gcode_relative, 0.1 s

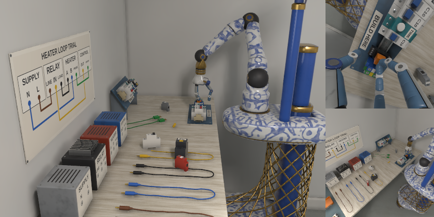R 356 -145 83, 1 0 -100, 100 0 1, 30, tips 0 -56 147, 6 2 145, -6 2 145. Base. Camera 360 1701 647, 11 -94 -32, -99 -11 -1

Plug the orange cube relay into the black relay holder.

G91 G1 X0.6 Y0.5 Z1.2 A0.0 B0.0 C0.0 S36.5
